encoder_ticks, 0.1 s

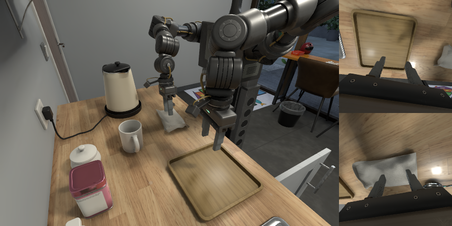R joints 102 -15 -105 70 -62 16 8, 519 157 28, 4 25 -97, -14 -96 -25, 55. L joints -45 138 27 88 -61 34 120, 536 480 113, 0 -3 -100, -11 -99 3, 54. Torso joints 699. Camera 821 780 463, -37 -75 -54, -89 45 -1
3212,1879,852,2841,1345,2231,2137,55,1538,3618,2354,3046,1352,2439,3413,54,699

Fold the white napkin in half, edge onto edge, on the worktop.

3239,1847,822,2806,1284,2285,2123,55,1538,3618,2354,3045,1352,2439,3412,54,699
